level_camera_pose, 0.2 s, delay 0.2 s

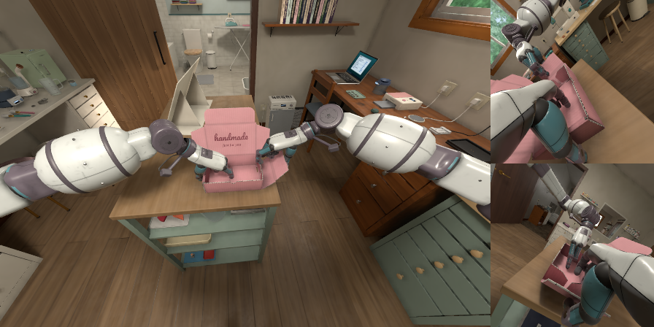R 94 458 440, -32 95 -2, -94 -32 -8, 35, tips 23 19 140, 23 96 141, 8 54 93. L -115 503 414, -4 98 20, -99 -1 -10, 68, tips 21 2 153, 22 -118 154, 8 -55 93. Base. Head -6 46. Camera 526, 0 72 70, 100 0 0
R524614360468595498406468492035t500500500i500500500m500500500 L471626353496598520401499490068t500500500i500500500m500500500 B500500500 E500500

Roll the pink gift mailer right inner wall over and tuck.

R527618361460592497409460492035t499500500 L471629353492598519401494490068t500501500i503500501m501500500 E499500
